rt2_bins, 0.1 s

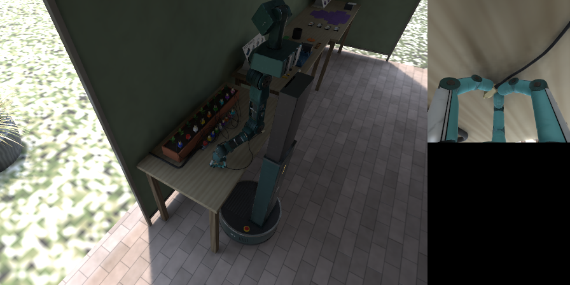R 210 178 827, 8 7 -99, -56 83 1, 8, tips 0 -19 137, 7 4 133, -9 5 134. Base. Camera -375 1015 2154, 40 -55 -73, -81 -58 -1

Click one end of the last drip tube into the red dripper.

0 128 128 135 134 131 128 255 128 128 128 128 128 127 128 128 128 128 128 128
